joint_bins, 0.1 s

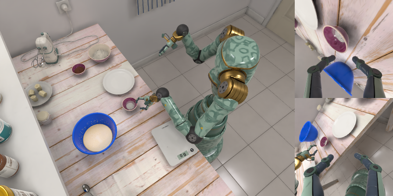R joints 24 13 2 134 41 -105 122, 395 -122 185, 59 45 -67, 10 -86 -50, 36, tips 0 -24 96, 0 23 97. L joints 27 35 -32 117 10 -83 12, 456 181 78, 69 12 -72, -67 49 -56, 29, tips 0 20 96, 0 -20 96. Torso joints 365. Camera 307 690 1049, 10 -50 -86, -98 -20 0

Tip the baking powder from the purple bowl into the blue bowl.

128 128 128 128 128 128 128 111 128 128 128 128 128 128 128 127 127 123 127 133 128 83 128 126 128 128 132 127 128
